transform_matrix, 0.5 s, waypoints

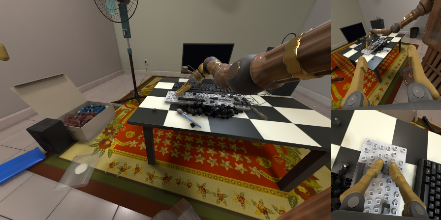R 598 -440 446, 48 47 -74, 72 -70 2, 15. L 453 104 691, -20 -97 -12, -98 19 12, 100. Camera 139 -48 699, 71 -46 -53, -54 -84 0
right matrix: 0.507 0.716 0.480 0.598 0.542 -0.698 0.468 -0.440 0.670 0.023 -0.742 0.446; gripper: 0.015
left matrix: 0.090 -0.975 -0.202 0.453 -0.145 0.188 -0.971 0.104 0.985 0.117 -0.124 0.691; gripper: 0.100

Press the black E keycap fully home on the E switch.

right matrix: 0.508 0.715 0.479 0.598 0.542 -0.698 0.467 -0.440 0.669 0.022 -0.743 0.446; gripper: 0.030
left matrix: 0.092 -0.975 -0.202 0.453 -0.145 0.188 -0.971 0.104 0.985 0.118 -0.124 0.691
